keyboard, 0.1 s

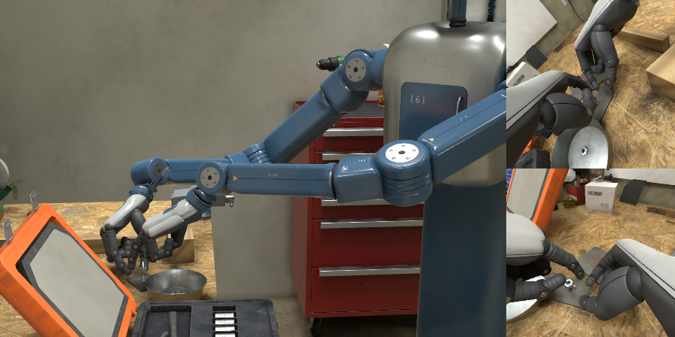R -303 666 1631, 32 84 -44, -84 3 -54, 10, tips 21 44 176, 22 89 178, 8 62 106, -14 57 94, -31 56 85. L -216 652 1575, -3 100 -1, 100 3 -3, 0, tips 46 -111 134, 40 -156 172, 8 -57 91, -14 -54 83, -31 -53 77. Camera 698, 0 24 97, 100 0 0

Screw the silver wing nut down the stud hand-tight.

R> f5 x1 index 1 0 1
